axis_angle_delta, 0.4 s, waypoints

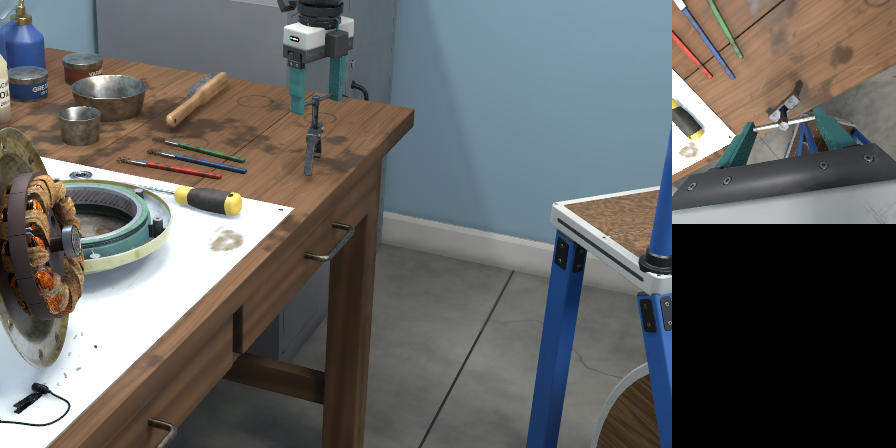R 639 503 118, 0 0 -100, 45 -89 0, 80. Camera -863 1164 686, 82 -38 -43, -41 -91 4

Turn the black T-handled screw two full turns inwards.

position: 0.0 0.0 -0.7; rotation: 0.02 0.02 1.00 2.1; gripper: 7.7
